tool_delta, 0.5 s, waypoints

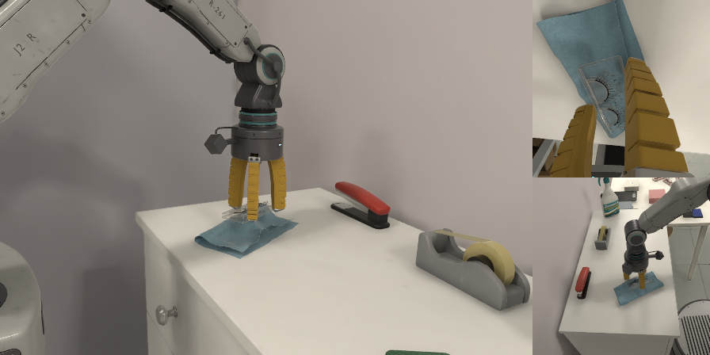R -11 257 769, 0 100 0, 82 0 -57, 64. Camera 303, 1 25 97, 100 -3 0

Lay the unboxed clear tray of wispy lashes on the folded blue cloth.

R501495511500499496497
